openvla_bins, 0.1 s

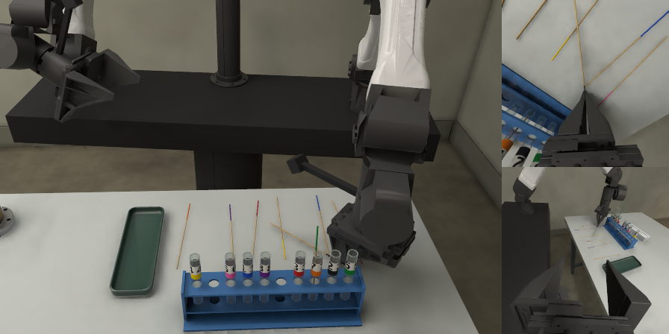R -219 -139 802, 85 53 -5, -36 51 -78, 75. L 130 133 712, -1 81 59, 63 -46 63, 1. Camera 537, 1 -81 -58

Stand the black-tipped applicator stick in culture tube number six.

128 128 128 128 128 128 255 128 122 123 128 128 128 0
